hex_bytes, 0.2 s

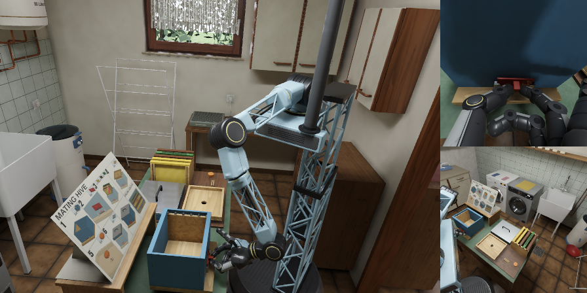R 28 951 834, -82 54 21, 17 -13 98, 9, tips 0 -12 175, 30 126 155, 0 21 176, -30 -25 119. Camera 1012, 2 45 89, 100 -6 0

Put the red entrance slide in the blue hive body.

7F37FD80B800800800FFF800800800800800800800800800800800800
